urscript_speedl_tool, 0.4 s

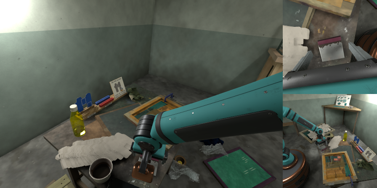R 61 517 352, 8 95 29, 96 0 -27, 110. Camera 569, 3 52 86, 100 -6 0

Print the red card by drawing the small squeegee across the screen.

speedl(in_tool([0.003, 0.001, 0.065, -0.01, 0.00, 0.02]), a=5)
rq_move(0)
